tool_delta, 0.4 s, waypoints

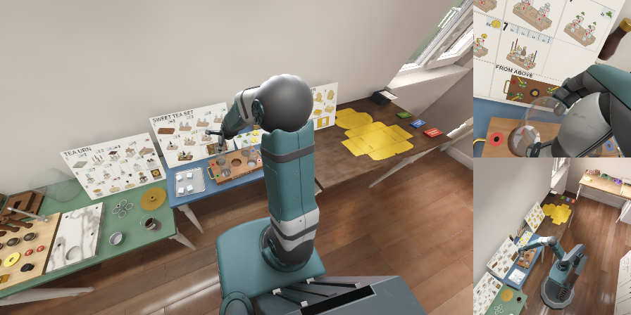R -85 626 548, -26 95 -17, 2 18 98, 52, tips 15 13 124, 21 80 126, 4 78 126. Base. Head -13 53. Camera 798, 0 80 61, 100 0 0

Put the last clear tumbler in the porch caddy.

R501502516499501499485t501516498i500489499m500493499
